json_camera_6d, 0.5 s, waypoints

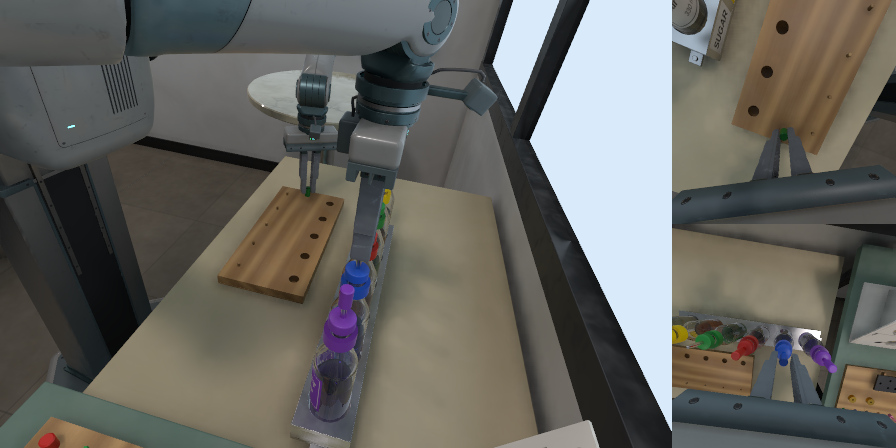R 35 24 468, -10 81 58, -24 55 -80, 24. L -76 -99 999, -9 80 59, -96 9 -28, 14. Base. Camera 559, 9 -81 -59
{"right": {"position": [0.035, 0.024, 0.468], "rotation": [0.966, 0.216, -0.139, -0.238, 0.551, -0.800], "gripper": 0.024}, "left": {"position": [-0.076, -0.099, 0.999], "rotation": [0.280, 0.589, -0.758, -0.955, 0.093, -0.280], "gripper": 0.014}, "base": [0.000, 0.000, 0.000]}

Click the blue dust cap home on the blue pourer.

{"right": {"position": [0.037, 0.009, 0.457], "rotation": [0.965, 0.219, -0.144, -0.244, 0.551, -0.798], "gripper": 0.024}, "left": {"position": [-0.076, -0.097, 0.999], "rotation": [0.280, 0.589, -0.758, -0.955, 0.092, -0.281], "gripper": 0.000}, "base": [0.001, 0.000, 0.000]}
